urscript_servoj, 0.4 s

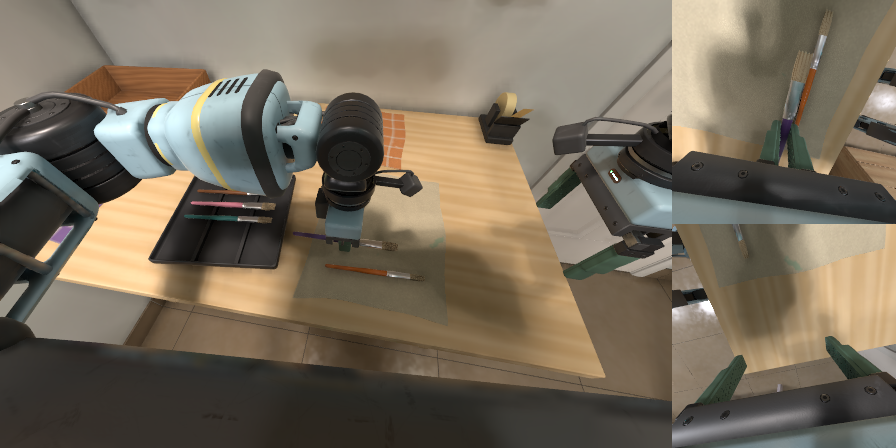R joints 126 65 -80 123 99 -101 -26, 420 -299 143, 0 0 -100, 100 -9 0, 110. L joints 119 16 -87 107 89 -93 -3, 429 8 63, -2 -1 -100, -100 6 2, 11. Torso joints 340. Base. Head 5 55. Camera 208 6 429, 57 5 -82, 9 -100 0
servoj([2.2015, 1.1415, -1.3963, 2.1552, 1.7362, -1.7565, -0.4500]) # right
rq_move(0) # right
servoj([2.0714, 0.2837, -1.5164, 1.8606, 1.5494, -1.6168, -0.0577]) # left
rq_move(229) # left
set_torso([0.340])
set_base([0.000, 0.000, 0.0000])
set_head([0.0873, 0.9605])

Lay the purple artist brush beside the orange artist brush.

servoj([2.2065, 1.1408, -1.3928, 2.1543, 1.7407, -1.7604, -0.4492]) # right
servoj([2.0766, 0.1314, -1.5536, 1.7462, 1.5365, -1.5856, -0.0431]) # left
rq_move(236) # left
set_torso([0.337])
